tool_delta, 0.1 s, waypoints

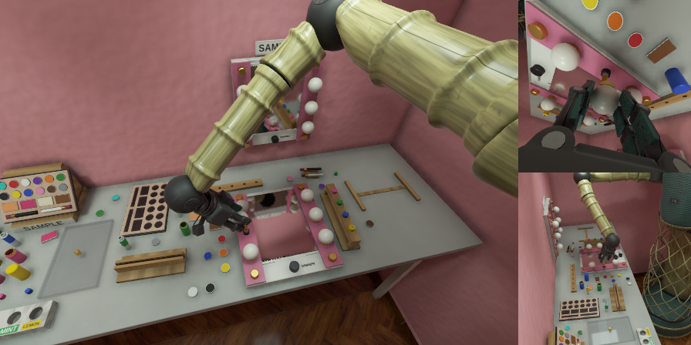R -67 613 406, 45 85 29, -54 0 84, 44. Camera 1541, 0 72 70, 100 0 0

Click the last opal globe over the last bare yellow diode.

R502498513501500501490
